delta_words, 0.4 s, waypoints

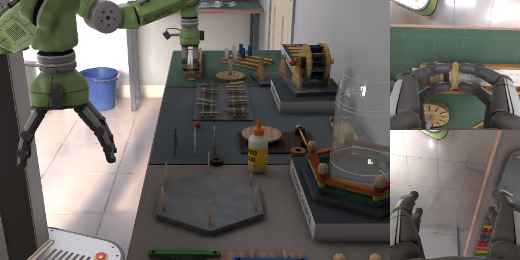R -223 374 793, 0 100 0, 99 0 11, 126, tips 18 -74 147, 18 74 147, -18 74 147, -18 -74 147. L -21 488 1708, 0 100 0, 1 0 100, 12, tips 19 14 130, 18 -14 130, -18 -14 130, -18 15 131. Base. Camera 503, 0 39 92, 100 1 0

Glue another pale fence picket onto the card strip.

R right 0 L right 16 up 25 near 25 close 1t500499500i500500500m500500500r500499500 B500500500
